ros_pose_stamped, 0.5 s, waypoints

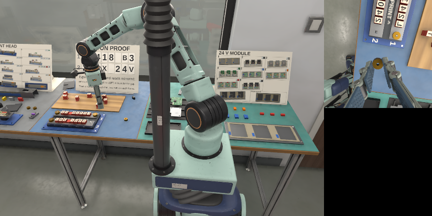R 280 481 139, 0 -1 -100, 91 42 0, 22. Base. Camera -559 70 746, 80 10 -59, 11 -99 -2
pose: {position: {x: 0.2800, y: 0.4814, z: 0.1386}, orientation: {x: 0.538, y: 0.843, z: -0.004, w: 0.002}}
gripper: {position: 0.0223}
base: {forward: 0.0000, left: 0.0000, turn_left: 0.000}

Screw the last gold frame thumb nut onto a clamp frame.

pose: {position: {x: 0.2650, y: 0.5421, z: 0.0826}, orientation: {x: 0.482, y: 0.876, z: 0.003, w: -0.001}}
gripper: {position: 0.0126}
base: {forward: -0.0002, left: -0.0001, turn_left: 0.000}
